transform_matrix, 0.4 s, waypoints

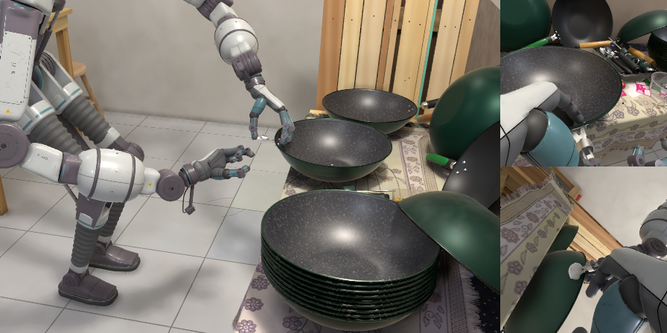R 608 -90 629, 98 5 21, -8 99 14, 32, tips 24 23 137, 23 96 142, 8 54 93. L 621 45 652, -9 -58 -81, -99 1 10, 69, tips 27 -29 153, 27 -116 154, 5 -121 154. Base. Camera 923 -1478 1347, -20 87 -46, 97 23 2
right matrix: 0.202 -0.080 0.976 0.608 0.156 0.987 0.048 -0.090 -0.967 0.142 0.212 0.629; gripper: 0.032; thumb: 0.024 0.023 0.137; index: 0.023 0.096 0.142; middle: 0.008 0.054 0.093
left matrix: 0.051 -0.995 -0.091 0.621 -0.814 0.012 -0.581 0.045 0.578 0.103 -0.809 0.652; gripper: 0.069; thumb: 0.027 -0.029 0.153; index: 0.027 -0.116 0.154; middle: 0.005 -0.121 0.154
base: 0.000 0.000 0.000

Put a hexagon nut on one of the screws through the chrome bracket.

right matrix: -0.102 -0.029 0.994 0.669 0.154 0.987 0.045 -0.111 -0.983 0.158 -0.096 0.684; gripper: 0.014; thumb: 0.024 0.034 0.133; index: 0.026 0.080 0.136; middle: 0.009 0.054 0.093
left matrix: 0.052 -0.994 -0.093 0.621 -0.815 0.012 -0.580 0.045 0.578 0.106 -0.809 0.651; gripper: 0.053; thumb: 0.026 -0.033 0.153; index: 0.029 -0.114 0.154; middle: 0.008 -0.117 0.155
